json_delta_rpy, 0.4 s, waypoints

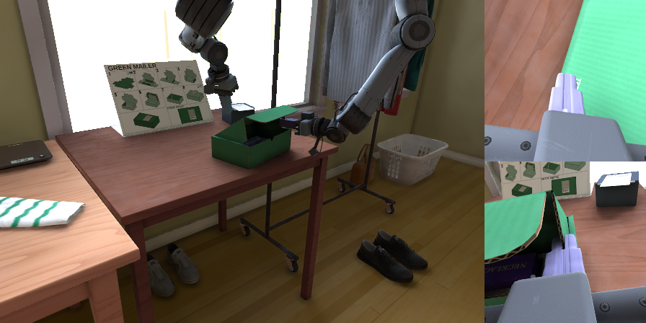R 288 -100 99, 100 0 -7, 0 -100 0, 2. L 419 55 155, 7 -38 -92, -99 -13 -2, 0. Base. Camera -312 896 429, 57 -72 -39, -78 -62 1

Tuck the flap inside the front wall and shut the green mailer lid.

{"right": {"position": {"x": 0.1, "y": -0.4, "z": 0.2}, "rotation": {"roll": 0.3, "pitch": -0.2, "yaw": 0.0}, "grip": 0.00}, "left": {"position": {"x": 21.7, "y": -63.9, "z": -52.8}, "rotation": {"roll": 2.5, "pitch": 1.2, "yaw": -7.0}}, "base": {"forward": 0.1, "left": -0.2, "turn_left": 0.0}}
